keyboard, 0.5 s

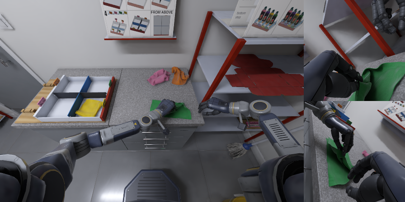R 291 544 344, -31 93 20, -79 -37 49, 12, tips 15 33 124, 24 60 126, 6 60 126, -10 40 66, -22 39 59. L 135 582 400, 48 73 48, -52 68 -51, 0, tips 14 -41 125, 24 -49 125, 6 -45 125, -10 -41 58, -21 -40 53. Base. Head 0 52. Camera 634, 0 79 61, 100 0 0

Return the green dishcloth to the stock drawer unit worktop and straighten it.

L> d17 r13 s15 k6 e2 j7 ring -1 -1 -1 little -1 -2 -2
